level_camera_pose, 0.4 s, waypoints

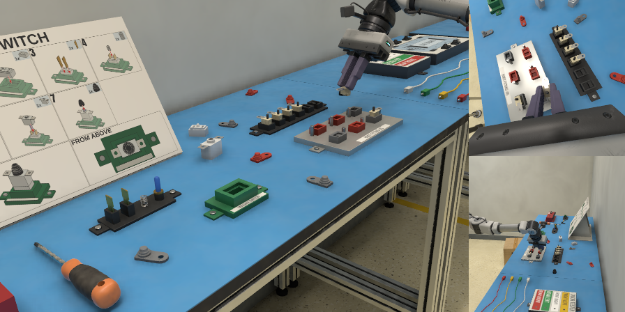R 239 295 1069, -49 80 -35, -58 0 82, 14. Base. Camera 379, -2 40 92, 100 6 0
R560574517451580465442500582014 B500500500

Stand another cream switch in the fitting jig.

R564578515459581457428501570000
